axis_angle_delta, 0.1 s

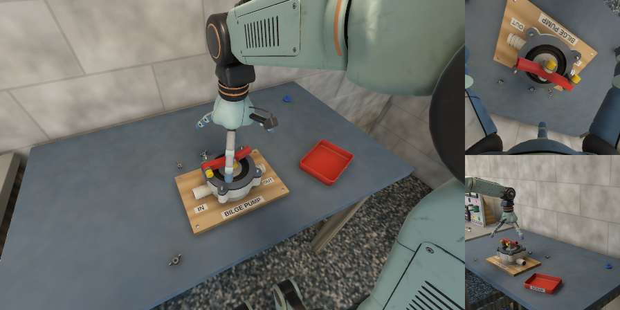R 394 24 178, 1 0 -100, -2 100 0, 142, tips 0 -108 129, 95 54 129, -95 55 129. Base. Camera 54 177 546, 62 -28 -73, -41 -91 0

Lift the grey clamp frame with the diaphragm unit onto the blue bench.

thumb: 0.0 -0.1 -0.3; index: 0.0 0.0 0.0; middle: -0.1 0.0 -0.1
base: 0.0 0.0 0.0
